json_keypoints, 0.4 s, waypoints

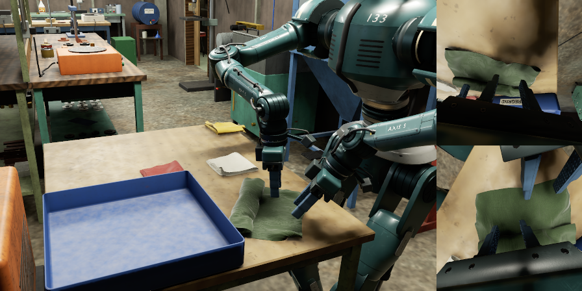R 355 38 54, -8 6 -99, 65 76 0, 44. L 356 132 49, 41 -35 -84, 67 74 1, 44. Base. Camera 891 757 518, -43 -83 -37, -89 45 2
{"right": {"points": [364.9, 30.0, 173.5, 334.8, 13.2, 54.2, 376.1, 61.9, 54.0]}, "left": {"points": [307.3, 174.5, 150.3, 377.5, 155.8, 49.5, 334.9, 108.5, 48.8]}, "base": [0.0, 0.0, 0.000]}

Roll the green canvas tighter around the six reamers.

{"right": {"points": [300.1, 26.9, 173.6, 275.5, 5.0, 53.9, 316.5, 54.0, 53.5]}, "left": {"points": [351.6, 179.3, 169.5, 396.2, 185.0, 53.8, 353.8, 137.5, 52.6]}}
